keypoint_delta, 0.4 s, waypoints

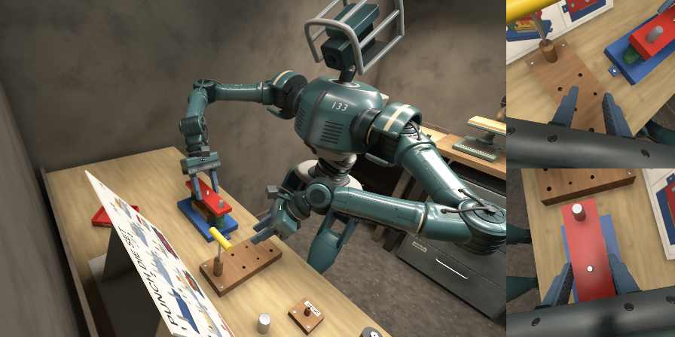R -87 493 667, 30 88 -37, -76 -1 -65, 50. L 68 496 512, -61 79 10, 15 0 99, 36. Base. Camera 594, 6 50 86, 99 -11 0

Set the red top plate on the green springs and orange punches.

R502502499509501511486500492 L500500500 B500500500
